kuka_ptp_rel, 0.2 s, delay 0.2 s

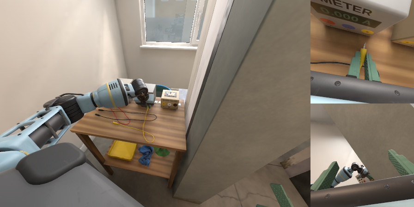R joints -5 31 -8 143 -5 18 -122, 351 -165 202, 69 55 47, 72 -56 -41, 110. L joints 95 48 -69 88 -123 75 -123, 642 331 49, 41 5 -91, 30 -95 8, 11. Torso joints 390. Base. Head 28 39. Camera 196 40 505, 69 36 -63, 47 -88 0

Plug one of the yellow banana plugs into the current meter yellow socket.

L: PTP_REL {A1 0.45, A2 -1.05, A3 0.02, A4 -2.61, A5 0.29, A6 -0.50, A7 -1.52}
L: GRIP(0.1)
